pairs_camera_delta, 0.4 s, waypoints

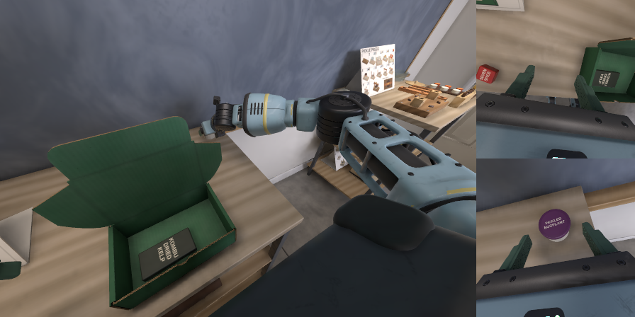R -117 -123 696, -38 3 92, 87 -34 37, 88. L -360 175 214, 0 52 86, 87 -42 25, 69. Base. Camera 430, 0 -74 -68

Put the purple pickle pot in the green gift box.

R: position x=-20 y=-8 z=+40 rotation rx=+0.1 ry=+0.0 rz=+0.0 | L: position x=+0 y=+0 z=+1 rotation rx=+0.1 ry=+0.1 rz=+0.2 | base forward=-1 left=+0 turn_left=+0.0
